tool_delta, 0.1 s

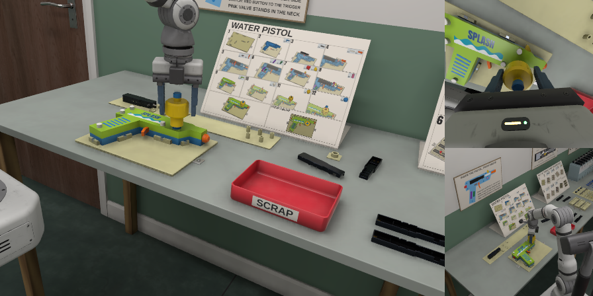R -84 314 830, 1 100 2, 100 -1 2, 64. Base. Camera 397, 3 44 90, 100 -8 0

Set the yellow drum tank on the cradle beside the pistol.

R500500501500500504500 B500500500
